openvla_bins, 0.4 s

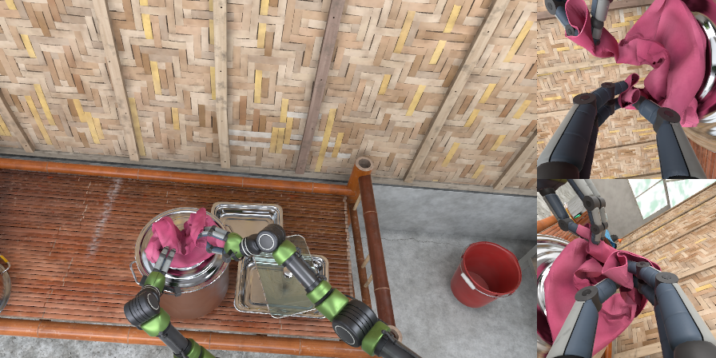R -216 183 1506, -95 -25 16, 15 -86 -48, 0, tips 0 -2 145, 12 4 147, -12 6 148. L -316 234 1506, 24 -73 64, -30 58 76, 0, tips 0 6 146, 12 -7 148, -12 -5 147. Camera 1783, 7 -59 -80

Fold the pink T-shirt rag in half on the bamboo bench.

129 139 126 163 135 116 0 128 128 128 128 128 128 128 128 128 129 145 132 132 148 111 0 128 128 128 128 128 128 128 128 128
